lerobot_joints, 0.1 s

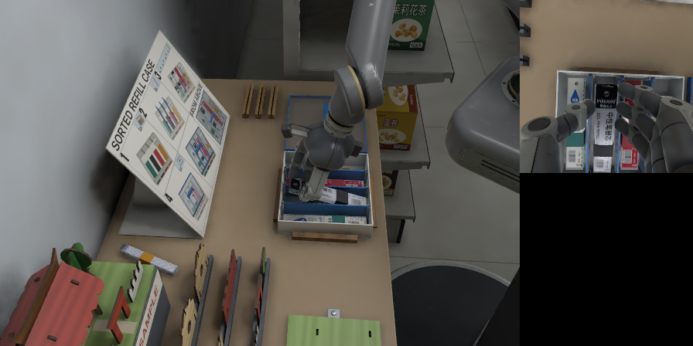R joints 18 60 56 140 75 -54 21, 392 243 75, 27 17 -95, 58 -81 2, 30, tips 0 -28 175, 30 25 178, 0 25 178, -30 25 178. Torso joints 852. Base. Camera -67 861 894, 49 -50 -71, -75 -66 -4
{"j1.pos": 18.1, "j2.pos": 59.9, "j3.pos": 56.1, "j4.pos": 140.3, "j5.pos": 74.9, "j6.pos": -54.1, "j7.pos": 20.6, "grip.pos": 19, "thumb_x.pos": 0.0, "thumb_y.pos": -28.1, "thumb_z.pos": 175.4, "index_x.pos": 30.3, "index_y.pos": 24.8, "index_z.pos": 178.0, "middle_x.pos": 0.0, "middle_y.pos": 24.8, "middle_z.pos": 178.0, "ring_x.pos": -30.3, "ring_y.pos": 24.8, "ring_z.pos": 178.1, "t1.pos": 851.6, "forward.pos": 0.0, "left.pos": 0.0, "turn_left.pos": 0.0}

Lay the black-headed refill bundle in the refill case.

{"j1.pos": 18.1, "j2.pos": 59.9, "j3.pos": 56.1, "j4.pos": 140.3, "j5.pos": 74.9, "j6.pos": -54.1, "j7.pos": 20.5, "grip.pos": 22, "thumb_x.pos": 0.0, "thumb_y.pos": -30.6, "thumb_z.pos": 175.4, "index_x.pos": 30.3, "index_y.pos": 27.4, "index_z.pos": 178.0, "middle_x.pos": 0.0, "middle_y.pos": 27.3, "middle_z.pos": 178.0, "ring_x.pos": -30.3, "ring_y.pos": 27.7, "ring_z.pos": 178.1, "t1.pos": 851.6, "forward.pos": -0.1, "left.pos": 0.0, "turn_left.pos": 0.0}
